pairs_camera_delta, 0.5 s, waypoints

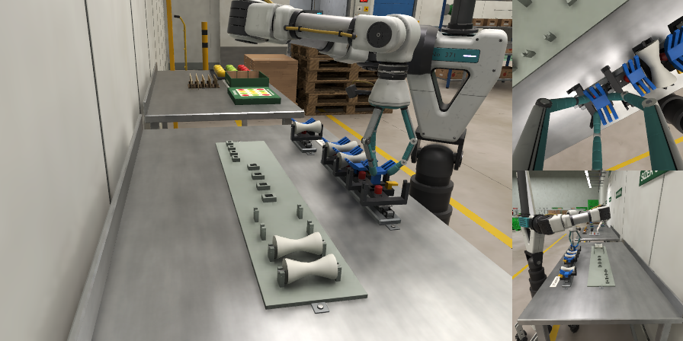R 282 -3 937, -2 95 33, 79 -18 58, 36, tips 0 -23 199, 25 14 200, -19 10 198. Base. Camera 438, 2 -93 -37

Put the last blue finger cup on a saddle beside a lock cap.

position x=-1 y=+6 z=+2 rotation rx=-0.1 ry=+0.0 rz=+0.1 grip=-15 thumb thumb_x=+0 thumb_y=+5 thumb_z=-1 index index_x=-13 index_y=-7 index_z=-4 middle middle_x=+7 middle_y=-2 middle_z=-2 | base forward=+0 left=+0 turn_left=+0.0
